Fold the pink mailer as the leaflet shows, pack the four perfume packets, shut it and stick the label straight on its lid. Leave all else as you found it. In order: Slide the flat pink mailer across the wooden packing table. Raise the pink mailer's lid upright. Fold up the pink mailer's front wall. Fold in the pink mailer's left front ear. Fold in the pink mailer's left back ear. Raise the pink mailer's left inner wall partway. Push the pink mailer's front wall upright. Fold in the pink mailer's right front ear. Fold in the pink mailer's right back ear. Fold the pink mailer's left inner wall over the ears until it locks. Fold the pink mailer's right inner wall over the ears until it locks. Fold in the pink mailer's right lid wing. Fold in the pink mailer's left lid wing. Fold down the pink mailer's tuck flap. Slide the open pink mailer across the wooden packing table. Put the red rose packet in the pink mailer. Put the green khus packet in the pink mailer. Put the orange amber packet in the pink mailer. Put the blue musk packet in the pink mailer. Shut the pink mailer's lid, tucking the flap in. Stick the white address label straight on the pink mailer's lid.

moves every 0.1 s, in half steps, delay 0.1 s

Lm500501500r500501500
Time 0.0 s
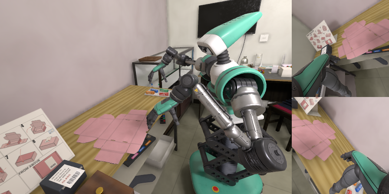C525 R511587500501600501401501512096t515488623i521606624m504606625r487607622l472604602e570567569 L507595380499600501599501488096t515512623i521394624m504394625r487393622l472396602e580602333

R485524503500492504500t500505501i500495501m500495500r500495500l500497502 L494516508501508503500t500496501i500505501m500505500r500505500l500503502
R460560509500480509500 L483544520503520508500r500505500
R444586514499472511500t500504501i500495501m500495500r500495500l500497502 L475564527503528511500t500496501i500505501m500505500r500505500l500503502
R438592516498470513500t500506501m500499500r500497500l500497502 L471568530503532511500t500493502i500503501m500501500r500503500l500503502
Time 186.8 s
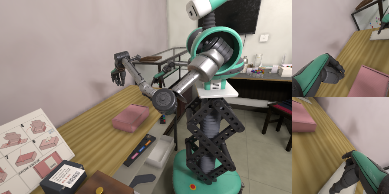C525 R506614538491600500400491500071t515488623i515605624m506543574r490540566l478539560e618577548 L450573450494599512553513416000t515459624i522449626m504451625r488449621l472410609e513569368

Li499503499 B501566569
B500565568
B500563566
B500560563
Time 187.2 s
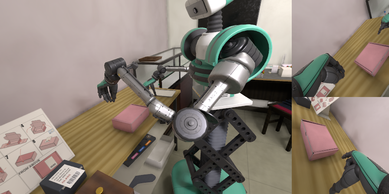C525 R486614493491600499403491479071t515488623i515605624m506543574r490540566l478539560e594577525 L449573395492599510569513428000t515459624i521449626m504451625r488449621l472410609e528569328

B501557560
B501554557
B501550552
B501546548
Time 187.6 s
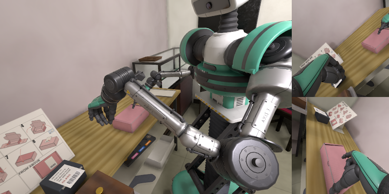C525 R477614452491600497407491463071t515488623i515605624m506543574r490540566l478539560e578577503 L458573350490599509580513441000t515459624i521449626m504451625r488449621l472410609e547569298

B501541543
B501536538
B501530531
B501524525
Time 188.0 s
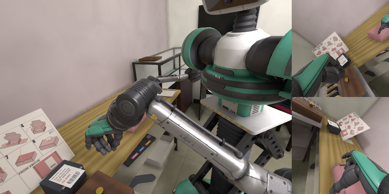C525 R476614424492600496412491453071t515488623i515605624m506543574r490540566l478539560e570577486 L468572320489599508586514451000t515459624i521449626m504451625r488449621l472410609e562569279

B501518519
B501512513
B501506506
hold
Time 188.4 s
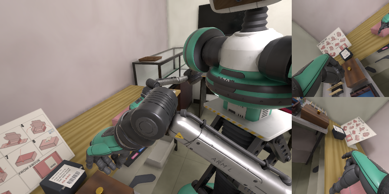C525 R476614414492600496414491449071t515488623i515605624m506543574r490540566l478539560e567577480 L472572310488599507588514454000t515459624i521449626m504451625r488449621l472410609e568569273

hold
hold
hold
hold
